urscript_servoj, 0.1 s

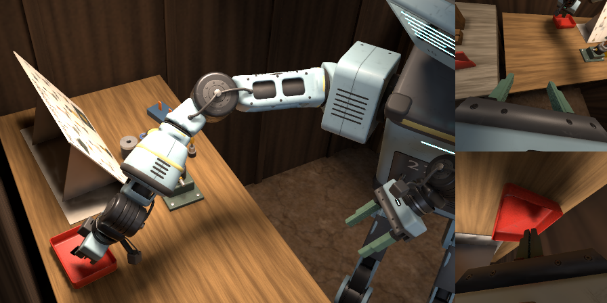R joints -55 127 41 59 -103 54 96, 571 -676 56, 13 -56 -82, 97 23 0, 2. L joints 136 5 -102 130 50 -63 -88, 343 -127 226, 45 -55 -70, -78 -63 -1, 68. Torso joints 413. Base. Camera 1080 -54 1078, -65 -34 -68, -49 87 4
servoj([-0.9676, 2.2120, 0.7128, 1.0258, -1.7921, 0.9411, 1.6717]) # right
rq_move(251) # right
servoj([2.3759, 0.0807, -1.7810, 2.2767, 0.8685, -1.0909, -1.5380]) # left
rq_move(97) # left
set_torso([0.413])
set_base([0.000, 0.000, 0.0000])

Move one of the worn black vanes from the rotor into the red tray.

servoj([-1.0022, 2.2240, 0.7037, 1.0151, -1.7894, 0.9107, 1.6957]) # right
rq_move(255) # right
servoj([2.3768, 0.0809, -1.7801, 2.2767, 0.8693, -1.0911, -1.5385]) # left
set_base([0.000, 0.000, -0.0002])
